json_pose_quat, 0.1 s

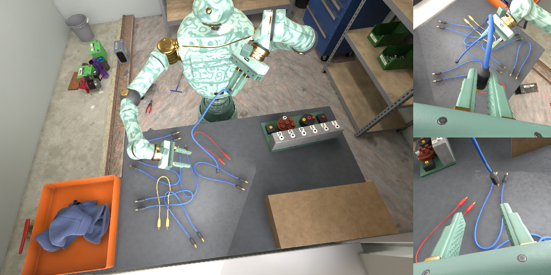R 621 -201 191, 11 83 -54, 99 -14 -1, 50. L 526 -4 498, 33 -57 -75, -86 -51 0, 14. Base. Camera 956 -96 1028, -46 -1 -89, 11 99 -7
{"right": {"position": [0.621, -0.201, 0.191], "rotation": [0.318, -0.663, -0.574, -0.360], "gripper": 0.050}, "left": {"position": [0.526, -0.004, 0.498], "rotation": [0.175, 0.814, -0.462, 0.305], "gripper": 0.014}, "base": [0.000, 0.000, 0.000]}

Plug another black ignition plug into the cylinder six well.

{"right": {"rotation": [0.317, -0.664, -0.574, -0.360]}, "left": {"position": [0.527, -0.004, 0.499], "rotation": [0.176, 0.814, -0.462, 0.305], "gripper": 0.000}}
